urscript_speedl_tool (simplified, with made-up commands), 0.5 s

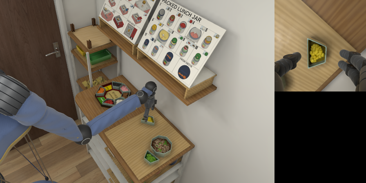R 135 1279 1117, 2 100 2, 31 -3 95, 95, tips 0 -59 176, 15 58 178, -15 58 178. Base. Camera 1369, 3 69 72, 100 -4 0

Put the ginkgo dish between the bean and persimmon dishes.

speedl(in_tool([-0.015, -0.014, 0.011, 0.03, 0.01, -0.04]), a=5)
rq_move(96)
set_thumb([0.000, 0.000, 0.000])
set_index([0.000, 0.000, 0.000])
set_middle([0.000, 0.000, 0.000])
set_base([0.000, 0.000, 0.000])
